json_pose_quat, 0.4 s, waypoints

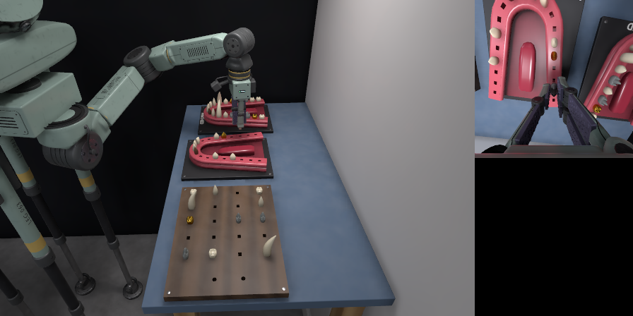R 648 244 87, 0 0 -100, -31 95 0, 12. Camera 770 -622 584, -12 80 -59, 99 14 -1
{"arm": {"position": [0.648, 0.244, 0.087], "rotation": [0.001, -0.157, 0.988, -0.002], "gripper": 0.012}}

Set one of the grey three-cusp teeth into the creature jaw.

{"arm": {"position": [0.648, 0.244, 0.082], "rotation": [0.001, -0.158, 0.987, -0.001], "gripper": 0.000}}
